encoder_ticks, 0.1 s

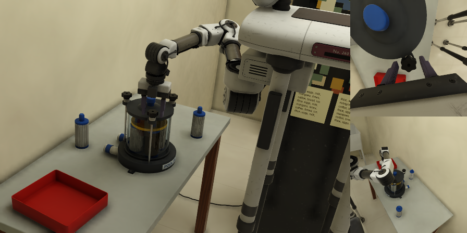R joints 68 109 -78 139 -69 83 149, 542 32 256, 0 -1 -100, -97 -23 0, 56. Torso joints 664. Base. Camera -6 1224 880, 32 -84 -43, -91 -40 9
2818,3293,1162,3631,1267,2995,3744,56,664,0,0,2048

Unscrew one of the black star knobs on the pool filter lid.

2818,3293,1162,3631,1268,2995,3744,16,664,0,0,2048
